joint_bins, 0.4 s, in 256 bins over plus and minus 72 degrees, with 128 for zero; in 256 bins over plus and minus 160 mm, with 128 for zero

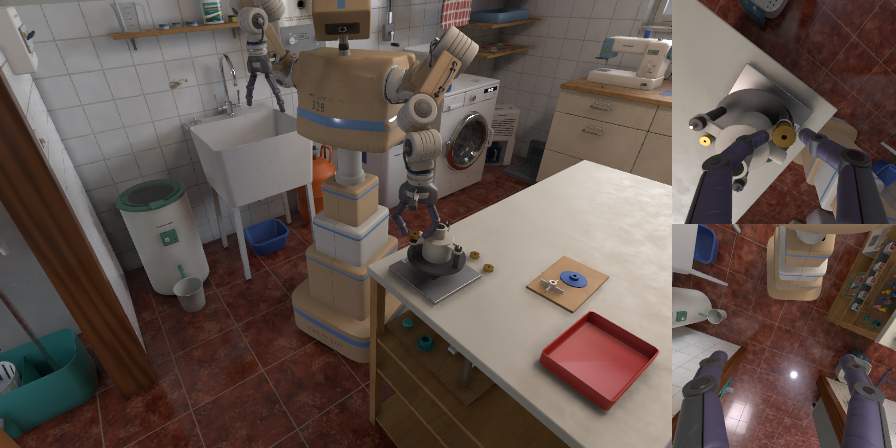R joints 147 0 -108 82 -84 58 75, 336 -83 385, 0 0 -100, 0 100 0, 126, tips 0 -74 146, 0 74 147. L joints -46 141 11 86 -44 35 -123, 412 494 151, 0 0 -100, 32 -95 0, 34, tips 0 25 146, 0 -25 146. Torso joints 516. Base. Camera 1150 822 702, -66 -52 -55, -60 80 -5

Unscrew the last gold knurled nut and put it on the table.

128 128 128 128 128 128 128 255 128 128 128 128 128 128 129 131 122 129 136 130 88 69 128 128 128 128 128 128 128 128 128 128
